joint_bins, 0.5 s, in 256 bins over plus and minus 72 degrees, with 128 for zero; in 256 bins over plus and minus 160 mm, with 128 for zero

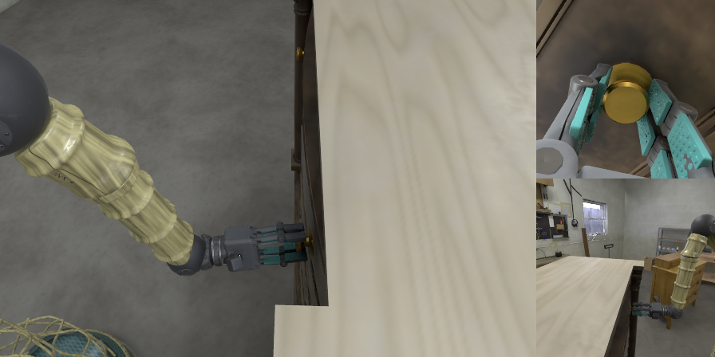R joints 134 32 -26 120 -160 -85 62, 597 -761 84, 50 -86 1, -36 -22 -91, 38. Torso joints 761. Camera 288 -892 772, 51 30 -81, 43 -90 -6

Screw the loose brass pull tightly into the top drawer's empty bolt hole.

122 118 123 128 133 132 113 130 128
